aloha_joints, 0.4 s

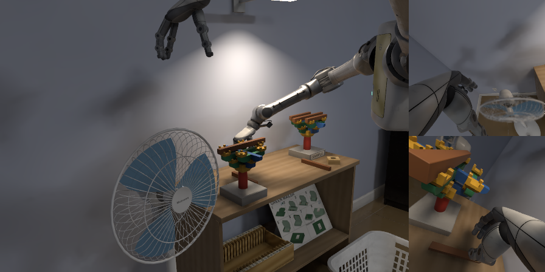R joints 35 67 -58 91 83 -32 -18, 626 -407 126, 0 1 -100, 76 65 0, 29, tips 15 28 134, 25 73 136, 7 73 136, -11 44 71. L joints -50 136 71 116 92 -63 63, 600 269 629, 0 0 -100, -100 0 0, 104, tips 9 10 133, 25 -112 135, 6 -113 135, -11 -113 131. Torso joints 887. Base. Camera 272 1029 629, 35 -90 -26, -94 -35 -5
[-0.866, 2.377, 1.240, 2.022, 1.601, -1.101, 1.101, 1.00, 0.009, 0.010, 0.133, 0.025, -0.112, 0.135, 0.006, -0.113, 0.135, -0.011, -0.113, 0.131, 0.603, 1.164, -1.011, 1.590, 1.457, -0.553, -0.313, 0.28, 0.015, 0.028, 0.134, 0.025, 0.073, 0.136, 0.007, 0.073, 0.136, -0.011, 0.044, 0.071, 0.887, 0.000, 0.000, 0.000]

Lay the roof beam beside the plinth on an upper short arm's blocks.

[-0.866, 2.375, 1.241, 2.023, 1.601, -1.102, 1.101, 1.00, 0.009, 0.010, 0.133, 0.025, -0.112, 0.135, 0.006, -0.113, 0.135, -0.011, -0.113, 0.131, 0.590, 1.005, -0.954, 1.312, 1.748, -0.663, -0.897, 0.29, 0.015, 0.027, 0.134, 0.025, 0.073, 0.136, 0.007, 0.073, 0.136, -0.011, 0.044, 0.070, 0.887, 0.000, 0.000, 0.000]
